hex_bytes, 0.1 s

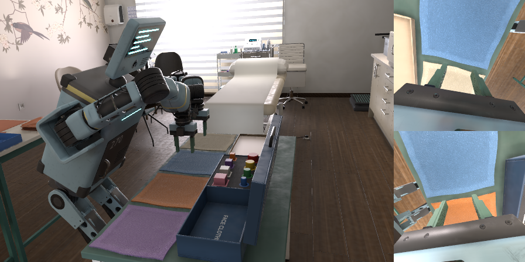R -87 544 1376, 0 100 0, 96 0 -30, 58. L -28 542 1583, -1 100 0, -96 -1 30, 56. Base. Camera 654, -2 32 95, 100 7 0

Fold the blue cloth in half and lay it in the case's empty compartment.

8047FD82D8008008007927FE7FA82C8008008007D0800800800
